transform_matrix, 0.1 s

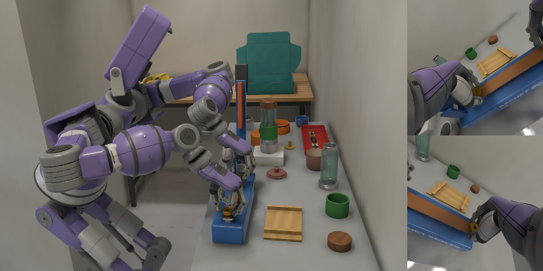R 546 -263 98, -1 -1 -100, 100 1 -1, 27, tips 15 25 125, 24 67 126, 6 67 125, -10 41 57. L 524 -64 98, -1 0 -100, -100 -8 1, 26, tips 15 -26 125, 24 -67 126, 6 -67 126, -10 -42 57. Base. Camera 827 -1176 682, -32 87 -37, 95 32 -6
right matrix: -0.009 1.000 -0.008 0.546 1.000 0.009 -0.006 -0.263 -0.006 -0.008 -1.000 0.098; gripper: 0.027; thumb: 0.015 0.025 0.125; index: 0.024 0.067 0.126; middle: 0.006 0.067 0.125; ring: -0.010 0.041 0.057
left matrix: 0.077 -0.997 -0.005 0.524 -0.997 -0.077 -0.004 -0.064 0.003 0.006 -1.000 0.098; gripper: 0.026; thumb: 0.015 -0.026 0.125; index: 0.024 -0.067 0.126; middle: 0.006 -0.067 0.126; ring: -0.010 -0.042 0.057
base: 0.000 0.000 0.000

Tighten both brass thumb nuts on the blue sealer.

right matrix: -0.407 0.914 -0.001 0.546 0.914 0.407 -0.001 -0.264 -0.001 -0.001 -1.000 0.098; gripper: 0.029; thumb: 0.015 0.025 0.124; index: 0.023 0.069 0.125; middle: 0.006 0.068 0.125; ring: -0.010 0.040 0.063
left matrix: 0.468 -0.883 0.001 0.524 -0.883 -0.468 0.002 -0.066 -0.001 -0.002 -1.000 0.098; gripper: 0.029; thumb: 0.016 -0.025 0.125; middle: 0.006 -0.068 0.126; ring: -0.010 -0.041 0.062
